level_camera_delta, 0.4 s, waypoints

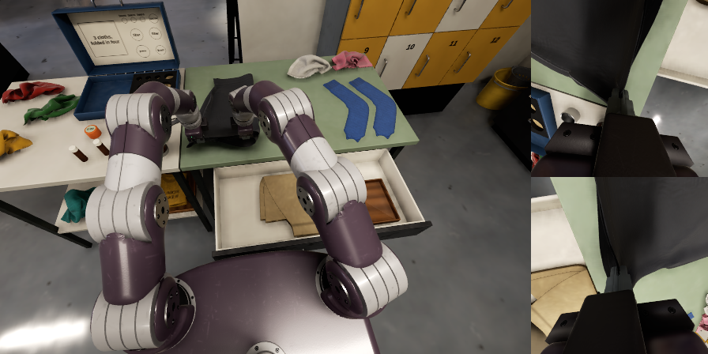R -74 680 609, -3 96 27, -14 -27 95, 3. L -241 675 586, -3 97 24, 14 24 -96, 4. Base. Head -8 58. Camera 885, 0 85 53, 100 0 0

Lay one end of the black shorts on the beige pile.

R496343532533500505497 L495344529535500505496 B500500500
